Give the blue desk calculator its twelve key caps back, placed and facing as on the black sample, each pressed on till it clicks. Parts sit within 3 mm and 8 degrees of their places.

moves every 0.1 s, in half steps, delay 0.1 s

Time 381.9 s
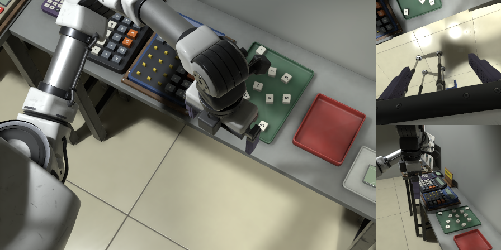C567 R497757358501600501581500441110e442734421

hold
R502504507500494500500e489490501
R509510518500484500460e470474502
R516522534500468500460e463476504
R525534551500452500460e465492508
R534544566500438500460
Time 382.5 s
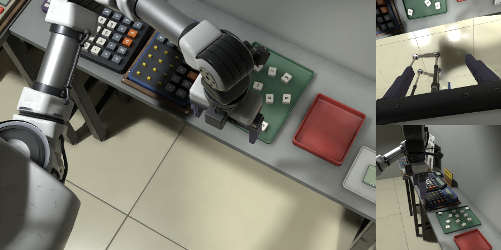C567 R500761365500600501592500460085e435730422

R541554580500426500460
R543560586500420500460
R544562589500418500471
R544564589500418500500
R542566588501418498500
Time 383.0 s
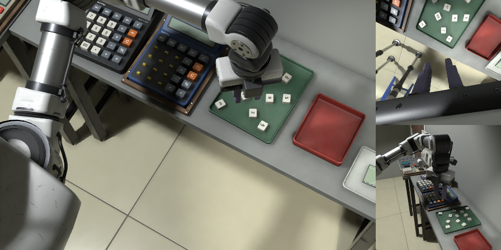C567 R512777387499600500595501530027e430733425

R543568586503416500500
R545572588502416501500
R545576588500418500500
R543582586501420498500
R536580573501432498500
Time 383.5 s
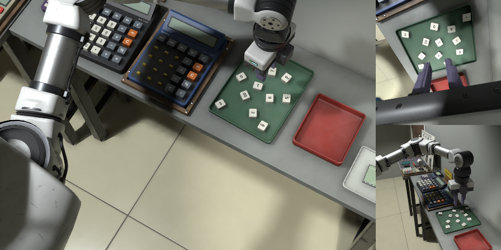C567 R523796411499600499549501587027e434740426

R530574555501448498500
R519558534501466498500
R510540516503482500500
R505522504
hold
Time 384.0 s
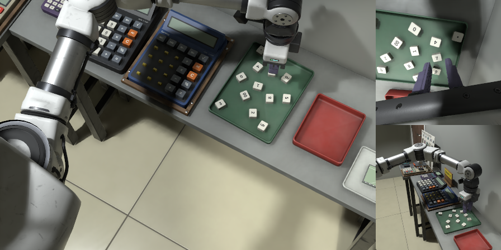C567 R527810419499600500522500598027e438746426

R500502500
R500500500
hold
R498504499
R494512498498500499500
R493516497
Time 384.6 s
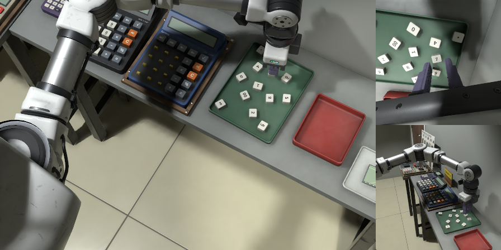C567 R527811419500600500522500597027e437747426

R494514498
R497512500
R499514502
R500516500
R498514499
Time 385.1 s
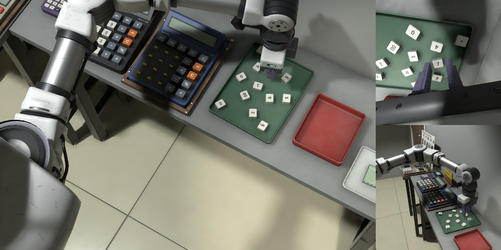C567 R526815419500600500522500597027e436748427

R500510500
hold
R500500500
hold
R500498500500500500473
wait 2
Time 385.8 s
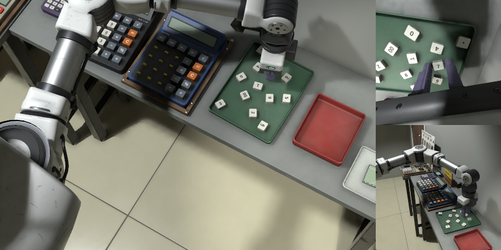C567 R526816419500600499522500597027e436749427

hold
hold
hold
hold
R500492500
R499478502
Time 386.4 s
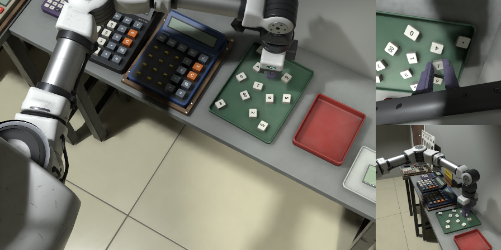C567 R526815419500600499522500597019e436749427

R483458505500512500500
R460444509500532500500
R437440514500552500500
R417448520500568500500
R406460521497576500500
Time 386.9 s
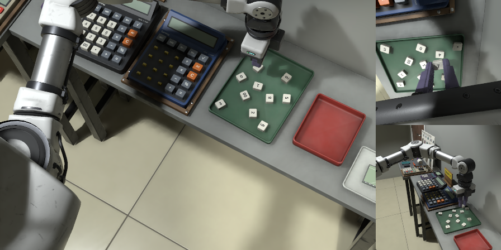C567 R514802422501600500554499584019e423742428

R403470522497578500500
R404480523500580500500
R404486523500580500500
R401492523499580502500
R401496523499580502500
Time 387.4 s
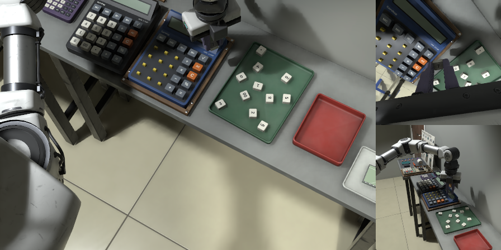C567 R488797428500600500596500526019e397744429

R404502523500580500500
R404506523500578500500
R412508519500572500500
R428510516499560502500
R447514511499544502500
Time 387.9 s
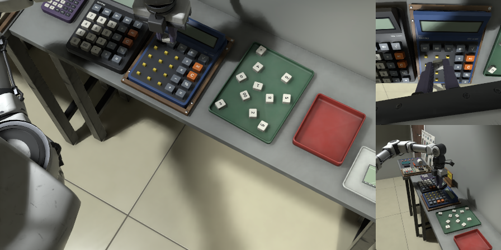C567 R465798433500600500592500461019e375750423

R467516509500528500500
R483512505500514500500
hold
hold
R500504500
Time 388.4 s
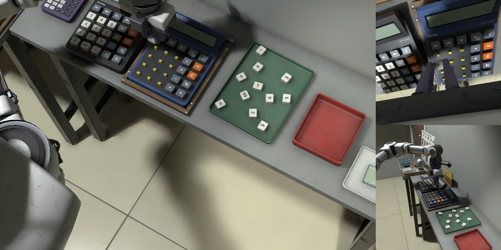C567 R460801434500600500586500449019e371752422

R502522501500502500500
R503542503500506500500
R503544503
R502534501
R500520500
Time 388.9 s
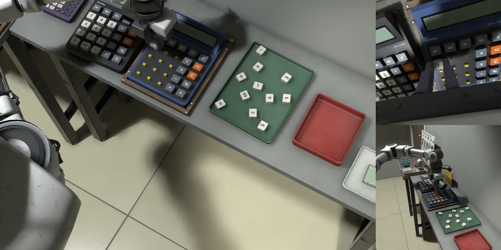C567 R461809435500600500585500447019e371756422

R500512500
R500506500
hold
hold
R500500500500500500510
R500500500500500500507
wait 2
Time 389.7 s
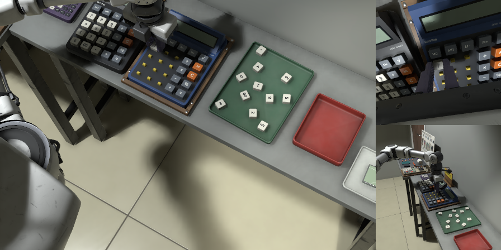C567 R461811435500600500585500447019e371757422

hold
hold
hold
R500492500
R500486500500500500474
hold
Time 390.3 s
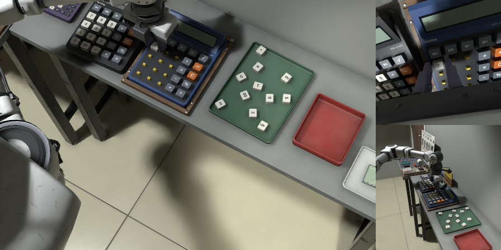C567 R461810435500600500585500447019e371756422

R500496500
hold
hold
hold
R500508500e502514501
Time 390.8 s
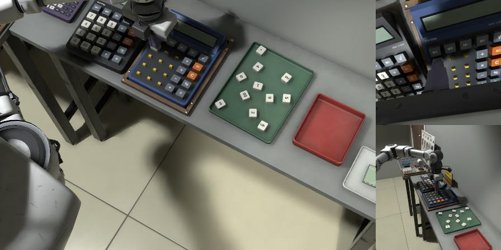C567 R461809435500600500585500447000e371756422

R500514500e502516501
R500518500
R500516500
R500518500
R500522500
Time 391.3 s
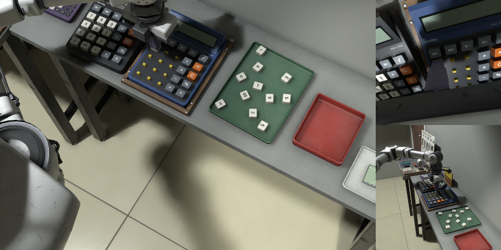C567 R461811435500600500585500447000e371758422

hold
hold
R501496498500498500500
R508472496500492500527
R534458484500470500500
R562456468500444500500
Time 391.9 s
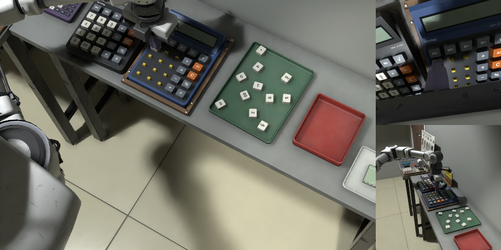C567 R462807434500600500588500452000e374755423

R582468459499426502500
R588478455499418502500
R590486452500414500500
R590492452502414501500
R590498452502414501500
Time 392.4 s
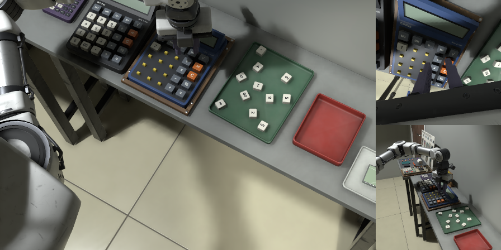C567 R484800423500600500598500520027e396746429

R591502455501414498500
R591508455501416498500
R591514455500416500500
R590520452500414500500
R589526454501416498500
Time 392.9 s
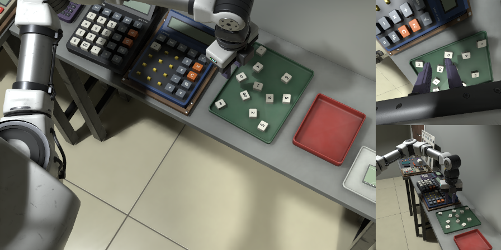C567 R508802410499600500556501583027e422742429

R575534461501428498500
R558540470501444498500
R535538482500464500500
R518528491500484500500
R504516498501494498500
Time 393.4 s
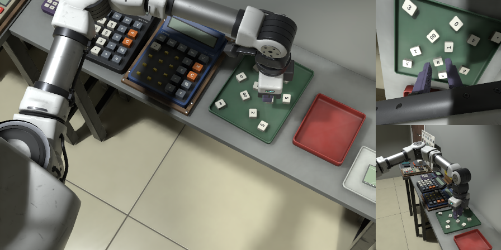C567 R523811402499600500508500600027e437745426

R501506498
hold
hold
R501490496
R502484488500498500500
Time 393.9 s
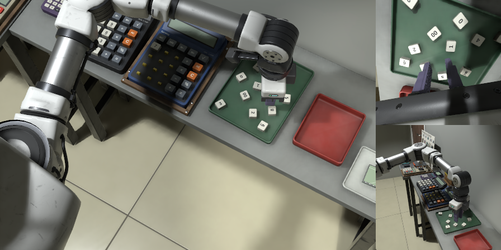C567 R524813402500600500507500600027e437745426

R503488471500494500500
R504500460500492500500
R504508467500494500500
R503514484
R501510496
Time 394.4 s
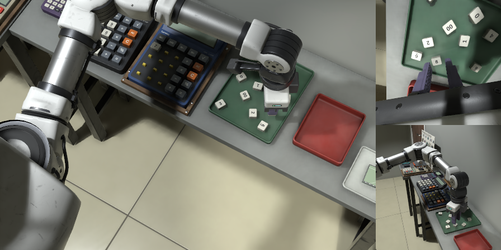C567 R525812395500600500502500600027e440744425

hold
hold
R500508500
R500516500
R500518500
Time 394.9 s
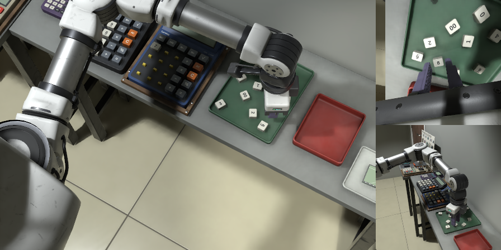C567 R525814394500600500502500600027e440745425

R498514499
R500508500
hold
R500500500
hold
R500500500500500500473
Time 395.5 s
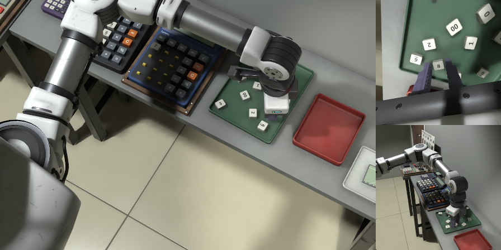C567 R525816394500600500502500600027e440746425

hold
hold
hold
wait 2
R500498500
R499486502
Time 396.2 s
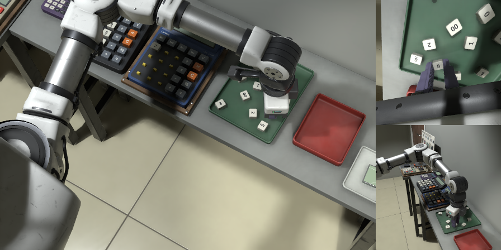C567 R525816394500600500502500600019e440746425

R495470503500504500500
R480452512500520500500
R461444523499540502500e456484510
R444446537499558502500e433488516
R432454543500570500500e422496517
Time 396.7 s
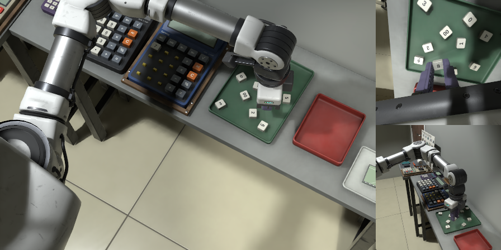C567 R519806398500600500522500598019e431742427

R427466546500574500500e416498515
R427476546499576502500e419504511
R427482546499576502500
R427486546500576500500
R427492546500576500500
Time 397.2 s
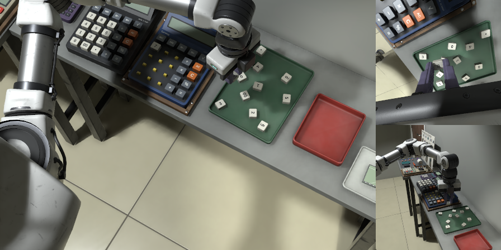C567 R500798410500600500579500561019e409743430

R428494545499576502500
R428498545499576502500
R427500546500576500500
R427504546500576500500
R428508545500574500500
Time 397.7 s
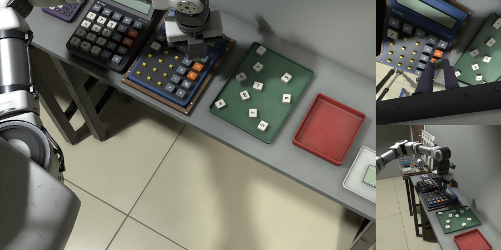C567 R480797422500600500600500496019e388749428

R437510539500566500500
R449512531500554500500
R466514519500536500500
R480514512500522500500
hold
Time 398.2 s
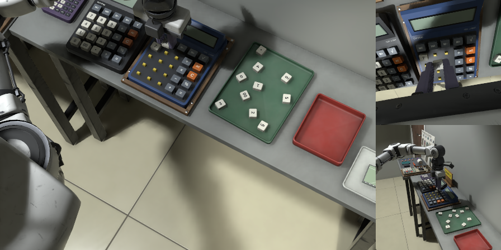C567 R467800431501600500587500451019e377754425

R499502502
hold
hold
R500520500
R502538501502502501500
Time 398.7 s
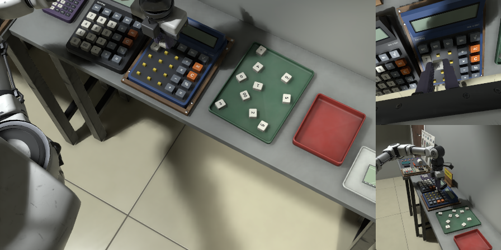C567 R466802431500600500586500448019e376755425

R502542501
R500532500500500500500
R500522500
R500514500
hold
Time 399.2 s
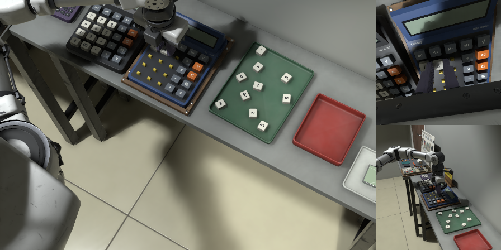C567 R467810431500600500585500448019e376759425

hold
hold
R500500500500500500510
R500500500500500500507
hold
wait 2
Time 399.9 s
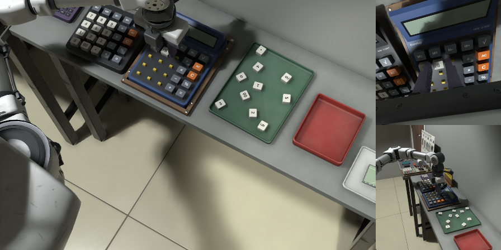C567 R467810431500600500585500448026e376759425

hold
R500498500
R500492500
R500492500500500500474
hold
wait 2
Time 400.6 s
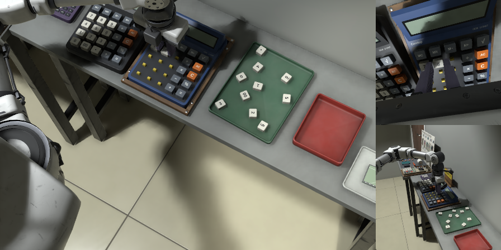C567 R467809431500600500585500448006e376758425

hold
hold
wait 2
R500506500
R500512500
R500516500
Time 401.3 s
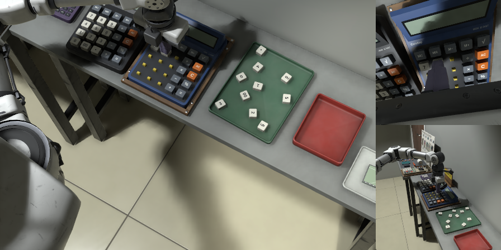C567 R467810431500600500585500448000e376759425

R500516500
R500518500
R500522500
hold
hold
R502496501
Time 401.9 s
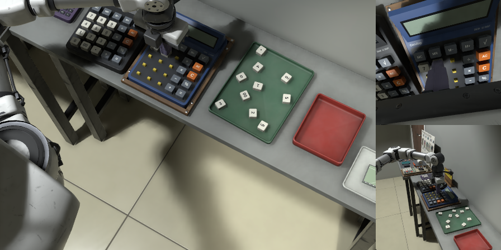C567 R467811431500600501585500448000e376759425

R508474499499496502527
R539456490500478500500
R572454481500458500500
R597468476500442500500e598474525
R611478474500434500500e610482522
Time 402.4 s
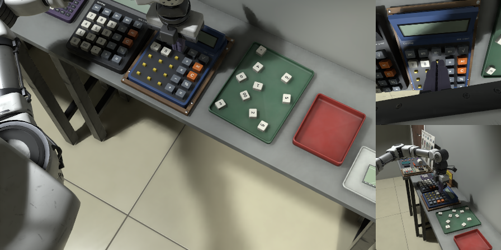C567 R480802428500600500596500473016e390753429

R618486472500430500500
R620496469500428500500
R620506469502428501500
R619512470502428501500
R618520472501430498500
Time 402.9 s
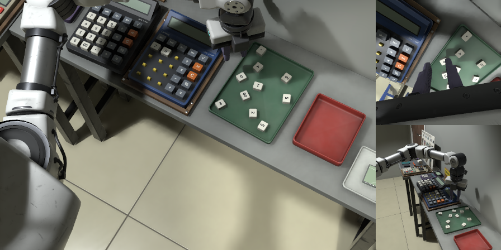C567 R511801420499600500593501537027e422749430

R612530473501432498500
R593540477501444498500
R569544481501458498500
R539540490501476498500
R518530497501490498500
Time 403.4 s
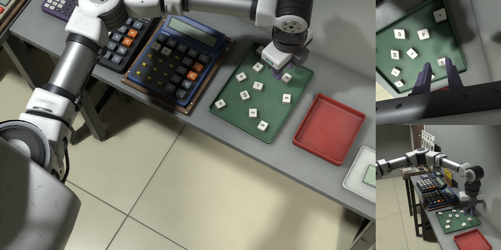C567 R533810414499600500568500573027e443752425

R504518501
hold
R499500502500500500500
hold
R500500500
R502506501
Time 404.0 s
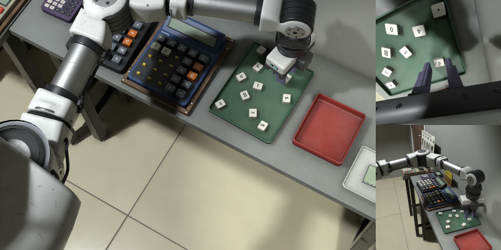C567 R534813414500600500567500574027e444754425

R502512501
R502514501
R500512500
R500508500
hold
